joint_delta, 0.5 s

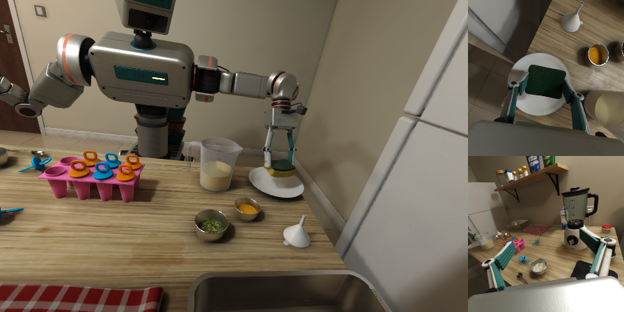R joints 9 43 68 126 -92 84 -52, 487 -494 288, 84 54 -7, 54 -84 3, 144. L joints 115 91 -81 119 108 -96 -108, 572 545 97, 41 9 -91, 24 -97 1, 79. Torso joints 127. Camera 1195 282 404, -89 15 -43, 9 98 15

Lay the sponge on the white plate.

R500500500501499500501501 L470525482520457546504498
